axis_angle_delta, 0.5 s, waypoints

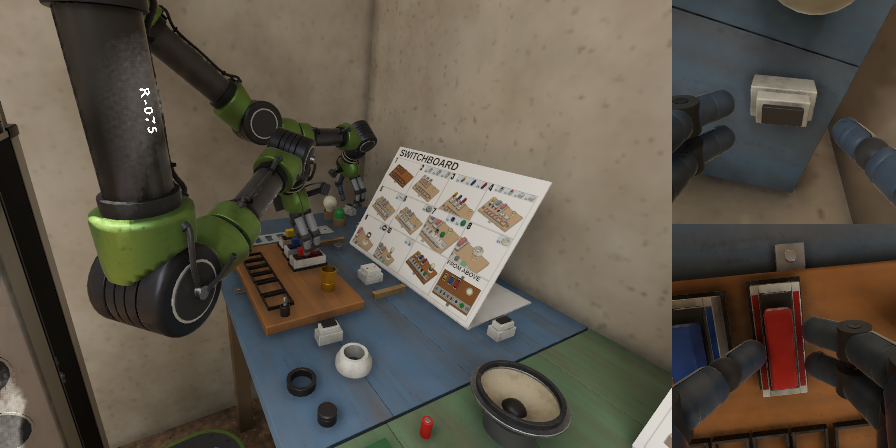R 398 43 894, 23 -9 -97, -9 -99 7, 21, tips 0 -19 145, 12 19 146, -12 19 147. L 718 348 873, 12 2 -99, -13 99 0, 57, tips 0 38 145, 12 -36 146, -12 -36 147. Base. Camera 73 -599 1226, 49 79 -36, 85 -52 3

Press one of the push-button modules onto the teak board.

right position: 3.5 -5.7 2.4; rotation: 0.15 0.27 -0.95 14.4; gripper: 5.7; thumb: 0.0 -1.8 0.1; index: 0.0 1.7 0.0; middle: 0.0 1.7 0.0
left position: 0.0 0.0 -2.9; rotation: -0.07 -0.01 -1.00 0.5; gripper: 3.4; thumb: 0.0 -1.2 0.0; index: 0.0 1.2 0.0; middle: 0.0 1.2 0.0
base: 0.0 0.0 0.0
